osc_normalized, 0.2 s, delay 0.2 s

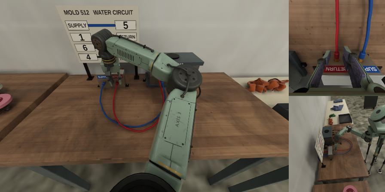R 783 151 79, 24 0 -97, 0 100 0, 36. Base. Head -2 40. Camera 241 -3 417, 76 -3 -64, -4 -100 0

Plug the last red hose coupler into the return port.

[-0.218, 0.002, 0.170, -0.002, -0.082, 0.001, -0.26, 0.000, 0.000, 0.000, 0.000, 0.000]
